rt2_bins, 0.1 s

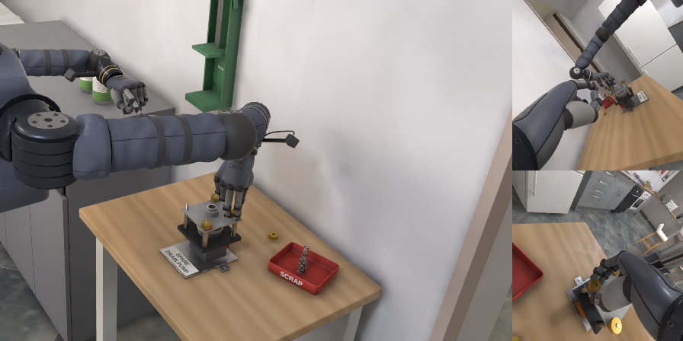R 537 -178 135, -1 -3 -100, -87 -50 3, 16, tips 14 31 124, 25 63 125, 5 62 125, -10 43 56, -22 41 51. L 501 222 200, 3 -64 -77, -3 77 -64, 0, tips 32 -78 95, 29 -109 121, 6 -40 64, -10 -38 59, -22 -37 55. Camera -302 -1082 958, 61 62 -50, 76 -64 12

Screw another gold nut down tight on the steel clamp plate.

0 128 128 128 131 127 118 251 128 128 128 128 128 128 128 128 128 128 128 128 128 128 128 128 128 128 128 128 128 255 128 128 128 128 128 128 128 128 128 128 128 128 128 128 128
